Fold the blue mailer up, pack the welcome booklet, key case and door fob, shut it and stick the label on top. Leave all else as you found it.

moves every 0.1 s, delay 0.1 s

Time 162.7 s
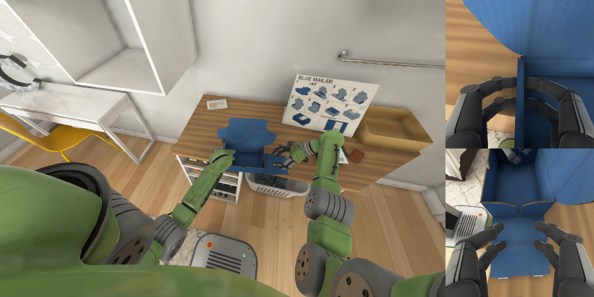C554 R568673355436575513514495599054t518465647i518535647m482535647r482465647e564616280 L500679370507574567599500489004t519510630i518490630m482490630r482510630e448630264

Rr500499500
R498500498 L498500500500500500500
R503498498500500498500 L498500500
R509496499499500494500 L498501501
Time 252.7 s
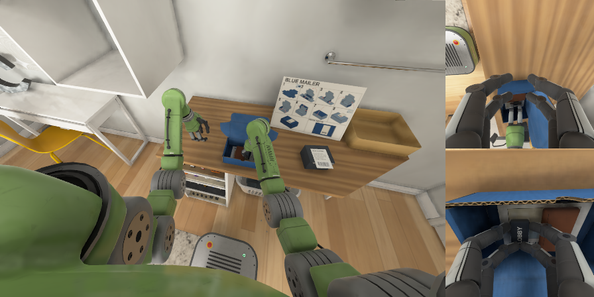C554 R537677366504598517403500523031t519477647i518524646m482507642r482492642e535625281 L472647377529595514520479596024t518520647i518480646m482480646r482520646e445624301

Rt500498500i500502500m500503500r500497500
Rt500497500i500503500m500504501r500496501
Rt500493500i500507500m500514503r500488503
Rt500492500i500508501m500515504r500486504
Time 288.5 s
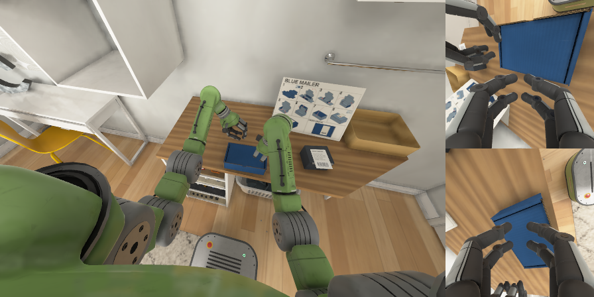C554 R549653355500596529433521429025t519479646i518520646m482521646r482479646e540622267 L521647375556582488420557518003t519511645i518492643m482493643r482507643e459613311

R537488517509529509500 Lt500504502i500493503m500492503r500508503
R535491513509528510500 Li500495503
R534494508509527511500
R534495503510527513500 Lm500497501
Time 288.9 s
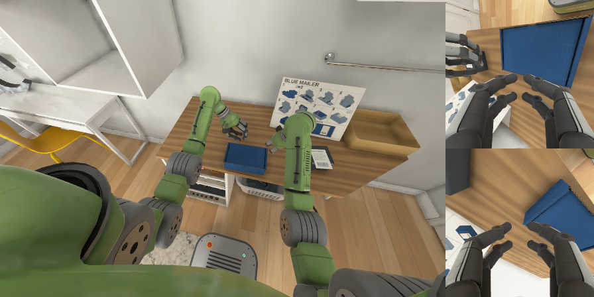C554 R565649361500591541407515467026t519479647i518521647m482521646r482479647e546622267 L521647374556582487420557518012t519514646i518486646m482486646r482514646e459613311

R533496499510527514500e522509488
R532499496509526515500
R530500494509525515500
R529500493510525516500
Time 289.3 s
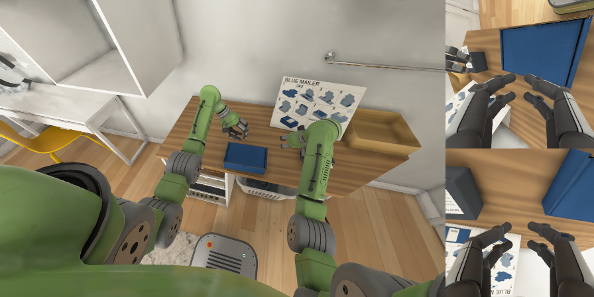C554 R580645360499584555400494507026t519479647i518521647m482521646r482479647e550624261 L521645374556582487420557518013t519515646i518485647m482485646r482515646e458613311

R529502491509525516500
R528503490509524516500
R528504487509524517500
R527506483509523519500
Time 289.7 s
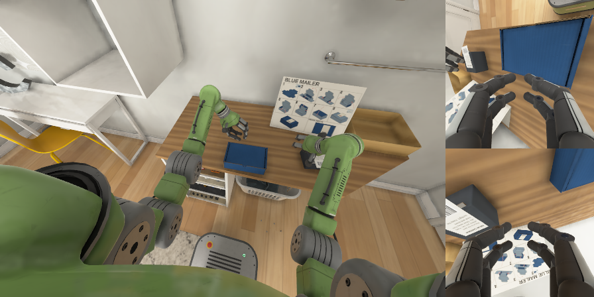C554 R594646356501575566415466540026t519479647i518521647m482521646r482479647e551627254 L521646374556582487420557518013t519515646i518485647m482485646r482515646e459613311

R526508478509522519500
R524510474509521520500
R523512470509521521500
R522514468510520522500
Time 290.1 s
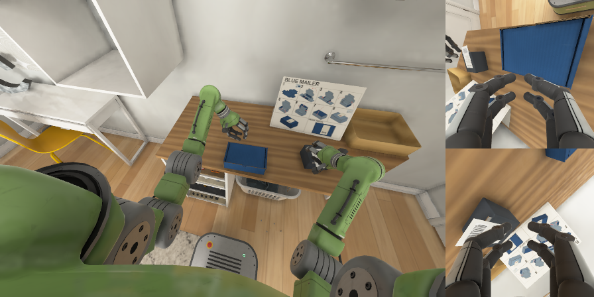C554 R606649345502565576446437556026t519479647i518521647m482521646r482479647e549630244 L521646374556582487420557518013t519515646i518485647m482485646r482515646e458613311

R521516465510519523500
R521516463510518523500
R520517463510518522500
R518516465509517521500
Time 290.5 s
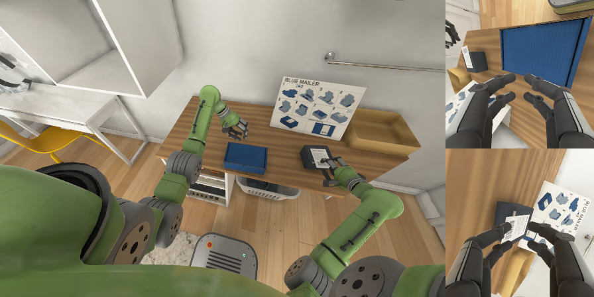C554 R617655329503553584488416553026t519479647i518521647m482521646r482479647e544632236 L521646375556582487420557518013t519515646i518485647m482485646r482515646e458613311

R510511479505511513500
R501505494
hold
hold
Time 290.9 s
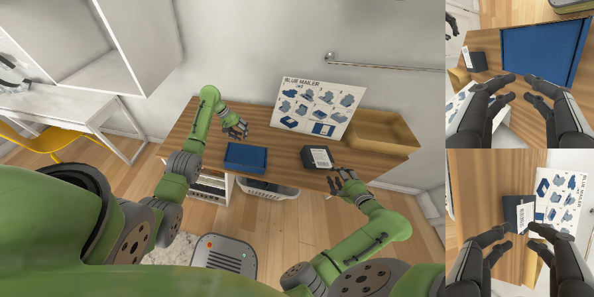C554 R621657324506550587503413550026t519479647i518521647m482521646r482479647e542632235 L521646375556582487420557518013t519515646i518485647m482485646r482515646e458613312

R496502501500500500500 L498501500
hold
L498501500
L498501501
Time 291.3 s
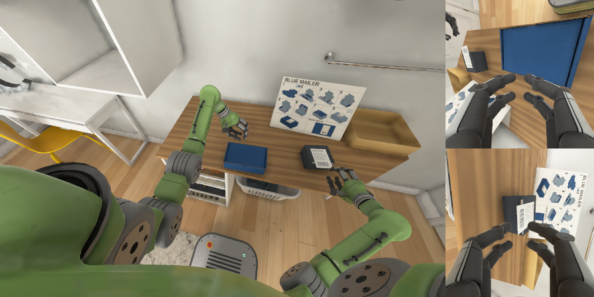C554 R621657324506550587504413549026t519479647i518521647m482521646r482479647e542632234 L521646375556582487420557518013t519515646i518485647m482485646r482515646e458613312

hold
R497501501
hold
hold
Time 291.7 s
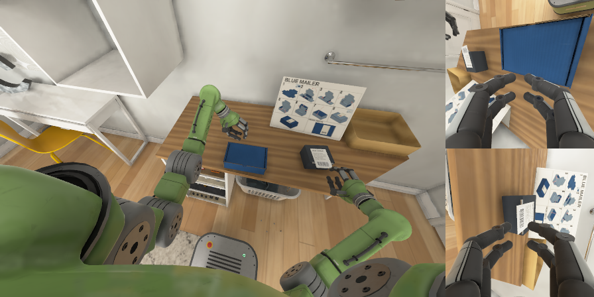C554 R621657324506550587503413550026t519479647i518521647m482521646r482479647e542632234 L521646375556582487420557518013t519515646i518485647m482485646r482515646e458612312

hold
R496504502501500500500
R494514508507500499500
R493523514512500499500
R494522517511500499500
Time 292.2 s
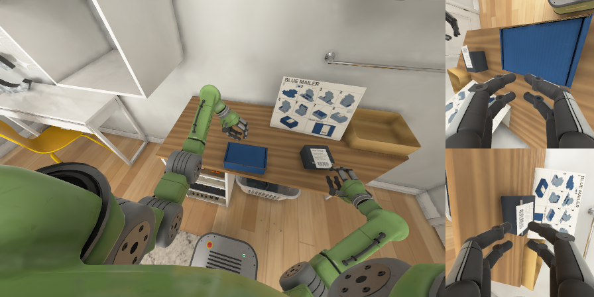C554 R620660326506544590503410543026t519479647i518521647m482521646r482479647e541635234 L521646375556582487420557518013t519515646i518485647m482485646r482515646e459612312

R496515517507500499500
R497509516504500500500
R497505515
R497503514
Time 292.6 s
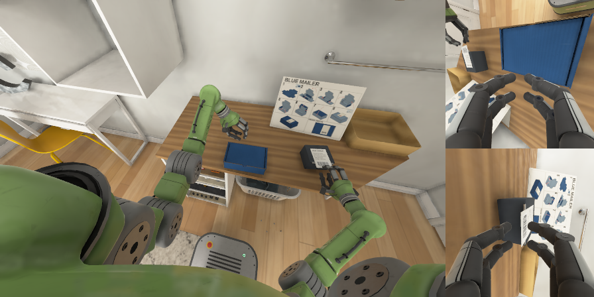C554 R620665333505534594502406534026t519479647i518521647m482521646r482479647e544637236 L521646375556582487420557518013t519515646i518485647m482485646r482515646e458612312

R497502513
R497503509
hold
hold
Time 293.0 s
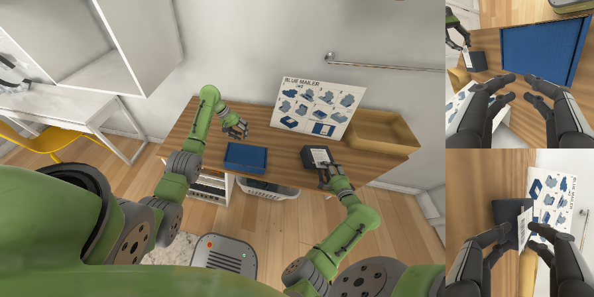C554 R620666338505534594502406534026t519479647i518521647m482521646r482479647e545637237 L521646375556582487420557518013t519515646i518485647m482485646r482515646e458612312

Rt500503500i500497500m500498500r500503500
Rt500505500i500495500m500495500r500505500
Rt500505500i500495500r500505500
Rt500505500i500495500m500495500r500505500
Rt500505500i500495500m500495500r500505500
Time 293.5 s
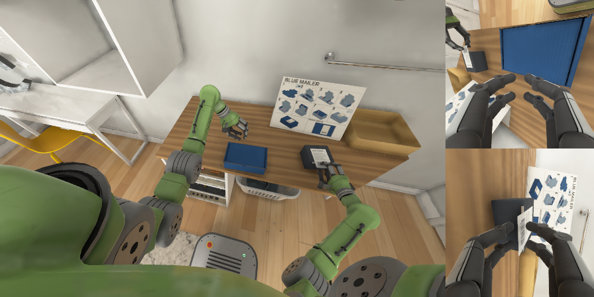C554 R620666338506534594502406534017t519484647i518517647m482517646r482483647e545637237 L521646375556582487420557518013t519515646i518485647m482485646r482515646e459612312

Rt500505500i500494500m500495500r500505500
Rt500505500i500494500m500495500r500506500
Rt500505500i500494500m500495500r500506500
Rt500505500i500494500m500495500r500506500
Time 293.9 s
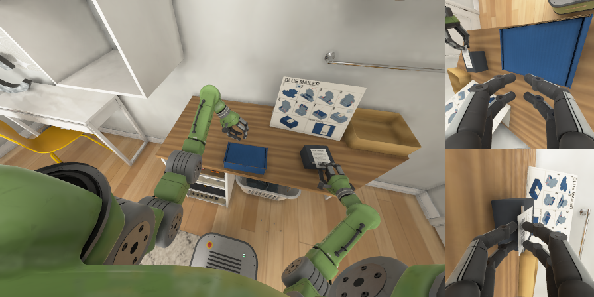C554 R620666338506534594502406534004t519491647i518510647m482511647r482490647e545637237 L521646375556582487420557518013t519515646i518485647m482485646r482515646e458612312

Rt500505500i500494500m500495500r500506500
Rt499500500i500499500m500495500
Rt500504498i500491496m500493497r500507497
Rt500510495i500484492m500486493r500515492
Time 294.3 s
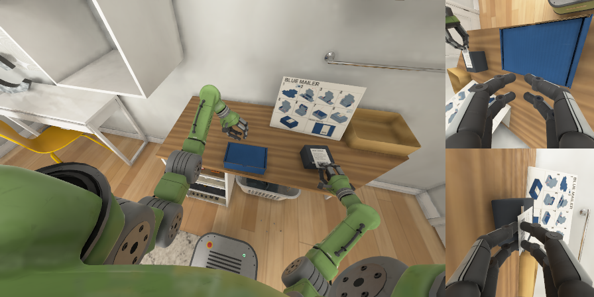C554 R620666338506534594503406534000t518493647i518508648m482508648r482493648e545637237 L521646375556582487420557518013t519515646i518485647m482485646r482515646e459612312

Rt500514493i500478488m500481489r500521488
hold
Rr500519489
Ri500480489
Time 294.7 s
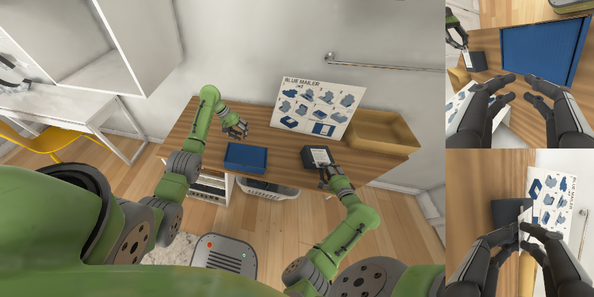C554 R620665338505534594502406534000t518495646i518507647m482507646r482495646e545637237 L521646375556582487420557518013t519515646i518485647m482485646r482515646e459612312

hold
Rr500518490
R497501499e518494510 Le516492498
R497496498e518494509
R496490497
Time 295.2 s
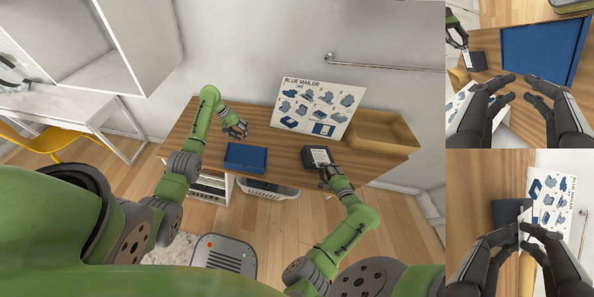C554 R620667338505534594502406534000t518495646i518506646m482506646r482495646e545637237 L521647375556582487420557518013t519515646i518485647m482485646r482515646e458613311

R496487496
R497484496
R497485497
R496486498
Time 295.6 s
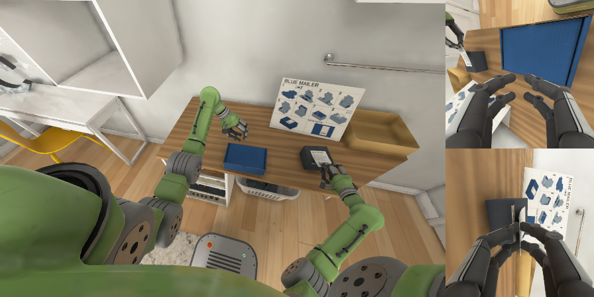C554 R620660336506534594503406534000t518495646i518506646m482506646r482495646e544636236 L521647375556582487420557518013t519515646i518485647m482485646r482515646e458613312

R496485497
R497483495
R496482494
R494480497499500500500
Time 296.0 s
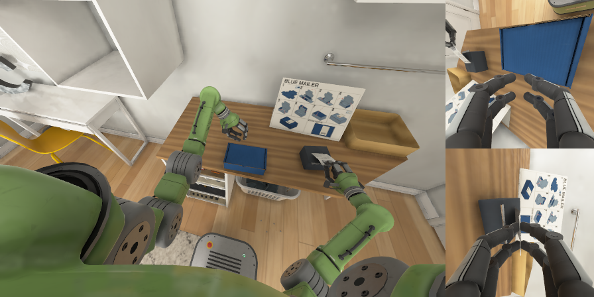C554 R620653334506534594503406534000t518495646i518506646m482506646r482495646e543634235 L521647375556582487420557518013t519515646i518485647m482485646r482515646e458613311

R486476512494501500500
R478472529489501500500
R474470537486501501500 L494502501
R474469538485501502500 L491503501
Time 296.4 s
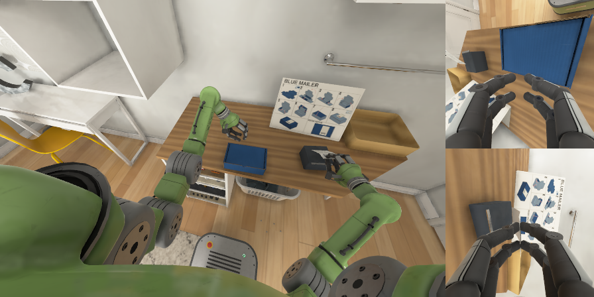C554 R614641341507544589503410544000t518495646i518506646m482506646r482495646e546629239 L521647375556582487420557518013t519515646i518485647m482485646r482515646e458613312

R474470537485502502500 L489503501
R473470536486502501500 L489503500
R468472534488501501500 L489503500
R463476531489502501500e517480535 L490502501
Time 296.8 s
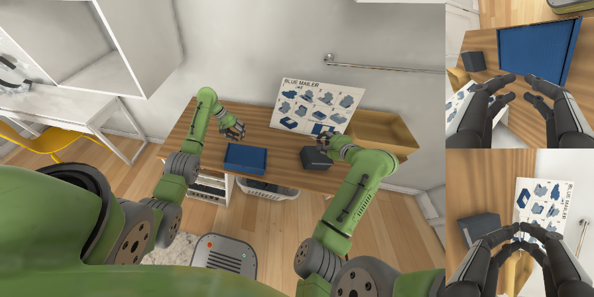C554 R604628357508562578506421561000t518495646i518506646m482506646r482495646e552619252 L517648375556582487420557518013t519515646i518485647m482485646r482515646e456614311

R457482526492502501500e510487529 L493502501500500500500
R452488522494502501500e504492521
R449494517497502501500e500501514 L498501499e516496500
R448499511499502500500
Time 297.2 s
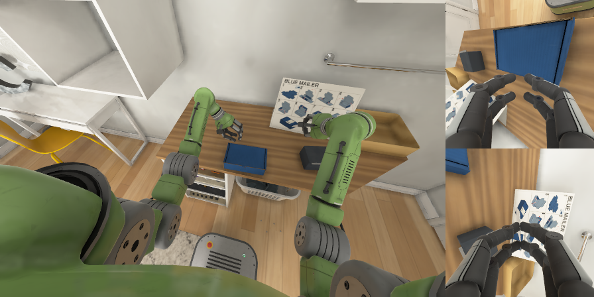C554 R586620367510570571509428569000t518495646i518506646m482506646r482495646e549616262 L515649375556582488420557518013t519515646i518485647m482485646r482515646e456614311

R447506505502502500500t501512494r499517492
R446511500504502499500
R448518494507502499500
R452523489509502499500
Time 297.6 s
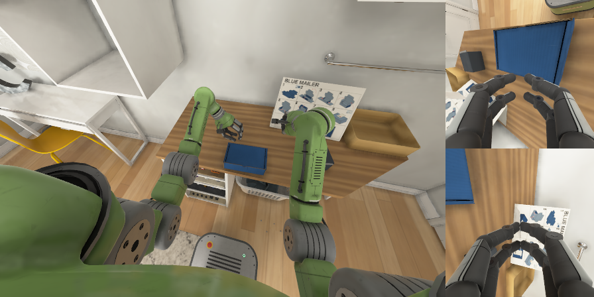C554 R563622368513566574511425565000t519495646i518506646m482506646r482495646e541621256 L515648375556582488420557518013t519515646i518485647m482485646r482515646e456613311

R456528483511502498500
R458532480512501497500
R460534478512501497500
R461534477512501498500
